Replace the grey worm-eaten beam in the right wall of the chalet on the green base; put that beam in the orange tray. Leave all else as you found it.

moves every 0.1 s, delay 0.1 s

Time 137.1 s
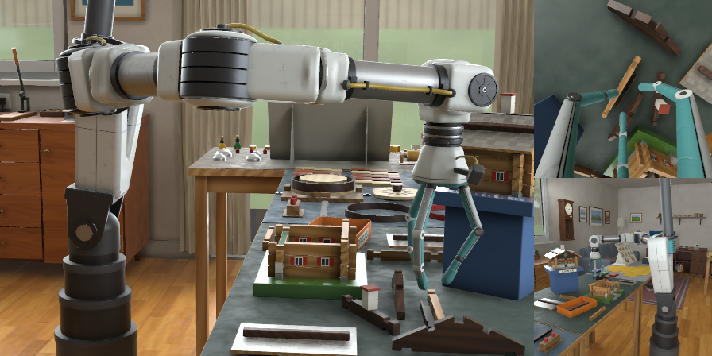C509 R570592566498600500400498509052t500484700i535520699m465520699e488511534

R535513501500500498500
R520511501
R509507500
hold
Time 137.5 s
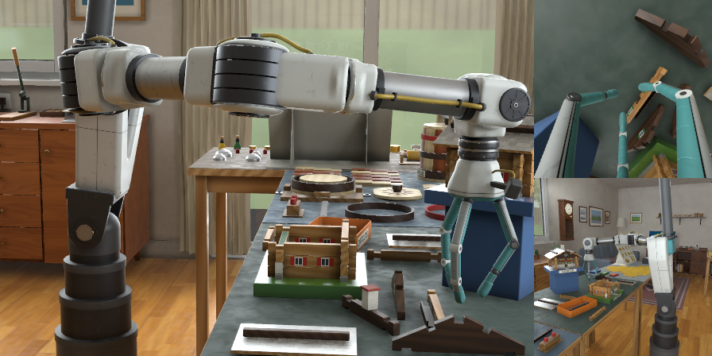C509 R580596566499600500400499508052t500484700i535520699m465520699e495514540

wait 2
R499499501
hold
Rt500522493i524514500m477513500
Rt500524491i522512500m479512500
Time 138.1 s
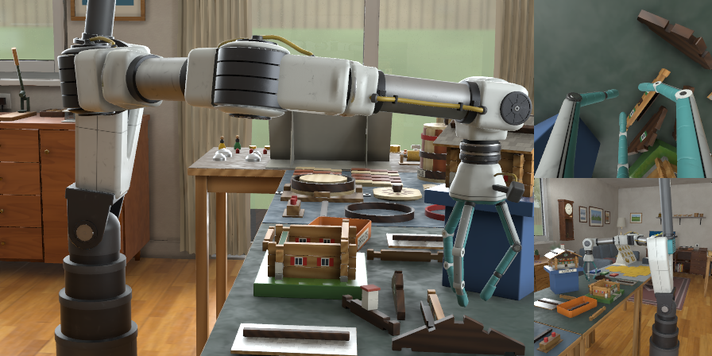C509 R580597566500600500400500508052t500484700i535520699m465520699e495514540

Rt500522492i524514499m476514499
Rt500514495i523514496m477513496
Ri520512496m480511496
Ri516509496m484509497
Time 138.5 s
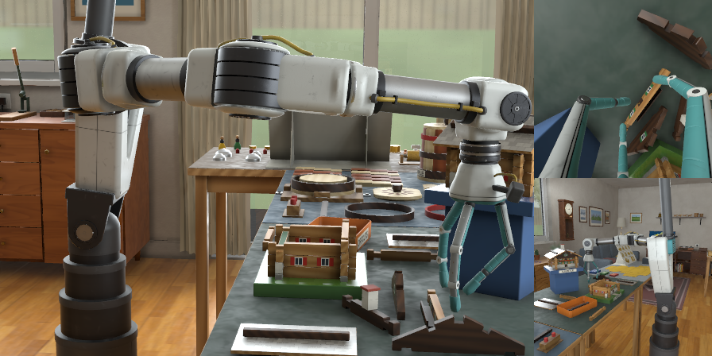C509 R580597566500600500400500508104t500515689i570541698m431540697e495514540

Ri511506498m490506498
Ri509505499m492505499
Ri507504499m492505499
Ri508504499m493504499
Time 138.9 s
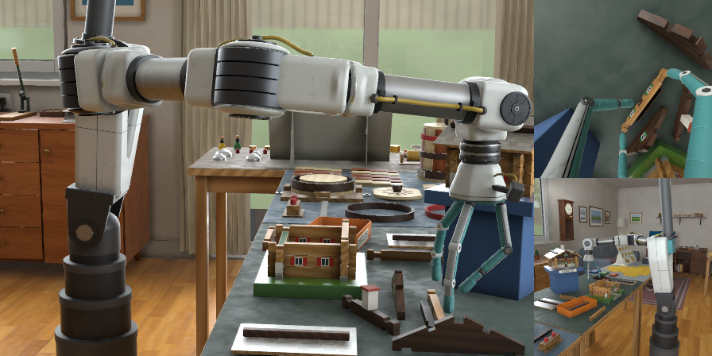C509 R580597566500600500400500508127t500517689i585549695m418548695e495514540

Ri508504498m493504499
Ri508505498m492504498
Ri508505497m492504498
Ri508505497m492505497
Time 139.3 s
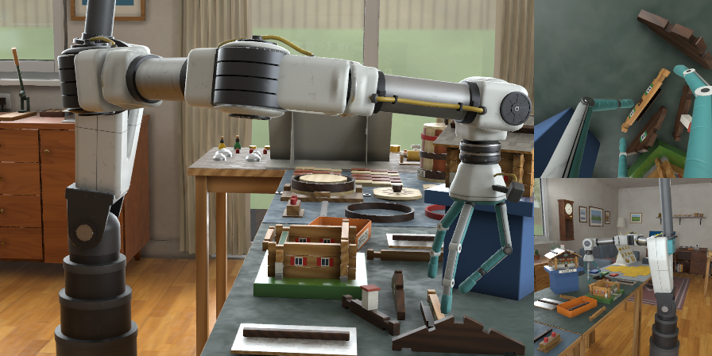C509 R580597566500600500400500508143t500517689i595554693m407554693e495514540

Ri507504497m492505497
Rm494504497
R499498501
R499497501
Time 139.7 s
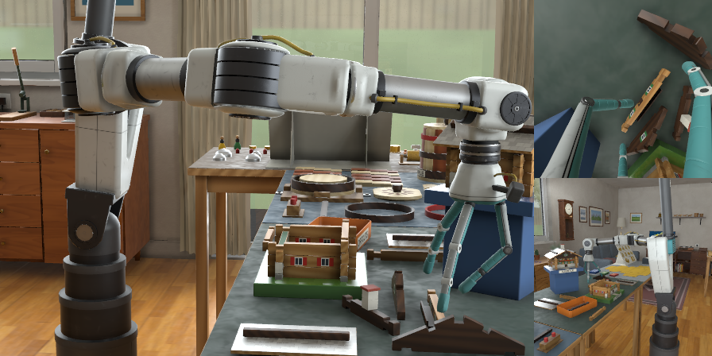C509 R580597566500600500400500508159t500517689i605560689m396560689e495514540

hold
hold
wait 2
R499507502
R499515502
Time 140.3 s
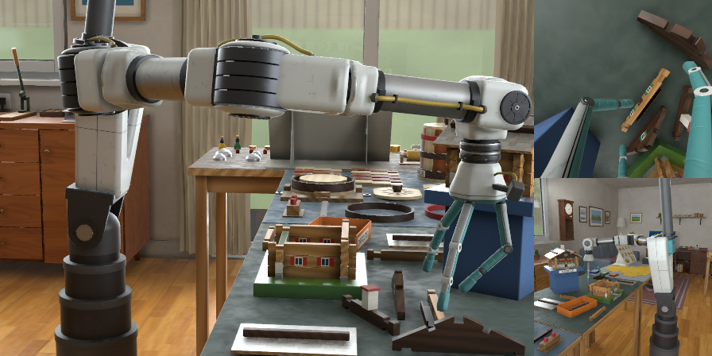C509 R580596566500600500400500508160t500517689i605560689m395561689e495514540

R498521502
R499521501
R498516501
R499510501
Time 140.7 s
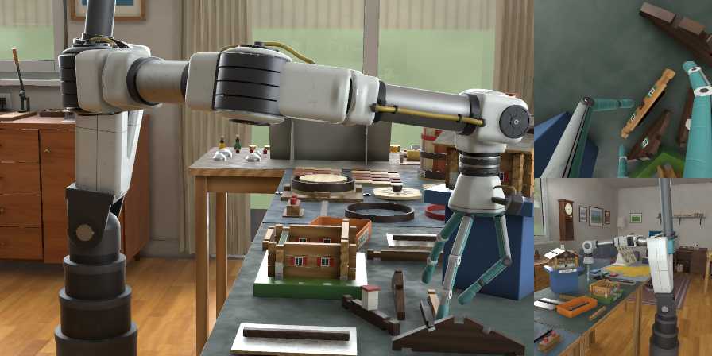C509 R580602566500600500400500508160t500517689i605560689m395561689e495516540

hold
hold
hold
hold
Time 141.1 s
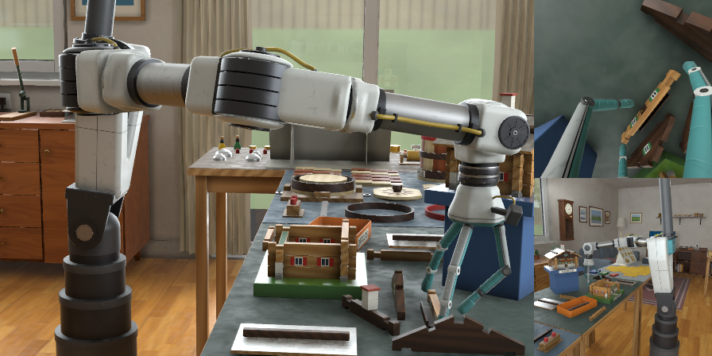C509 R580605566500600500400500508160t500517689i605560689m395561689e495518540

Ri494496504m507496505
Ri489494506m511494506
hold
hold
Ri494497503m505497503
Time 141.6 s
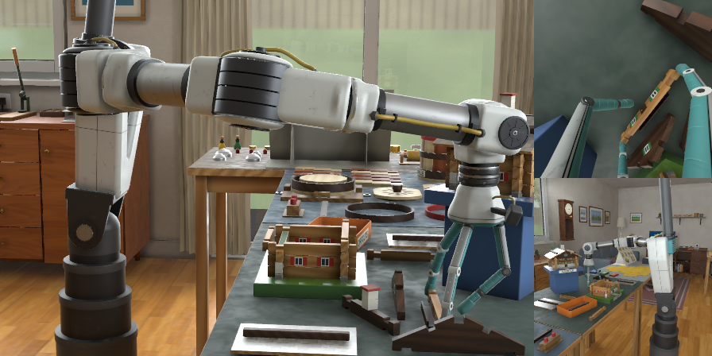C509 R580605566500600500400500508147t500517689i597555693m404555693e495518540

Ri491496504m508496504
Ri489496505m511495505
Ri487496506m513496506
Ri485497506m515497506
Ri483498506m517499506
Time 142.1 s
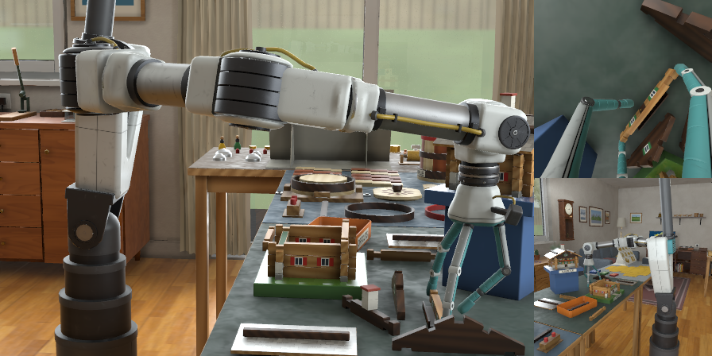C509 R580605566500600500400500508144t500517689i595553694m404553694e495518540

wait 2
R499493501
R499485501
R498469502
R495455503
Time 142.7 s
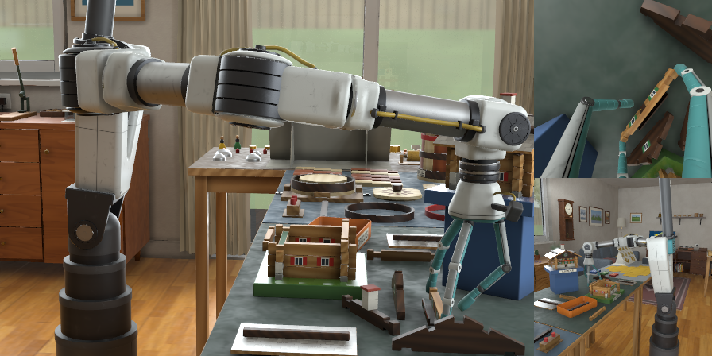C509 R580603566500600500400500508144t500517689i595554694m405554694e495517540

R491444506500501500500
R485440508e491474494
R478445511
R471453514
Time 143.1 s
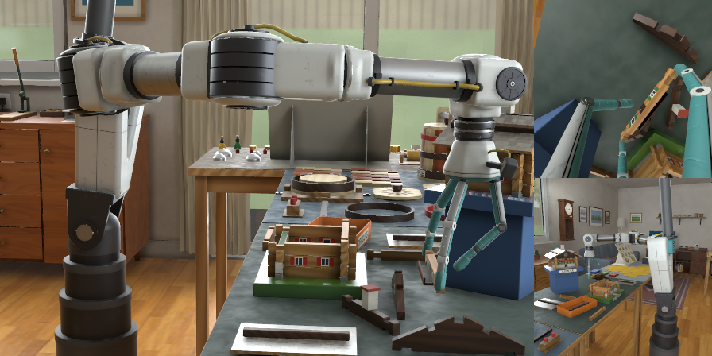C509 R577586567500600500400500509144t500517689i595554694m405554694e493511538

R463467518
R456479521
R448490526500501501500
R443497530
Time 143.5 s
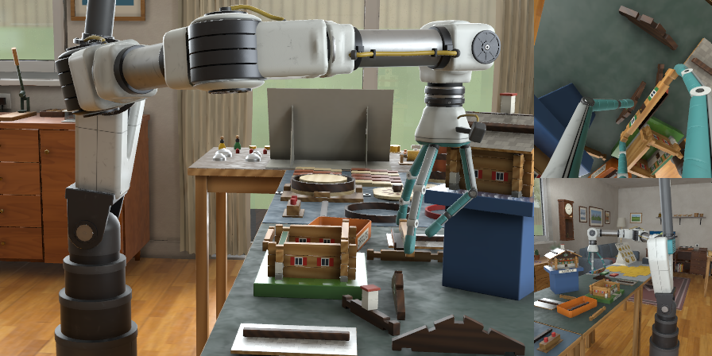C509 R564576574500600499400501510144t500517689i595554694m405554694e484505532

R441501536
R442503540e483501489
R446503546500500502500e491500494
R450503550e498497499
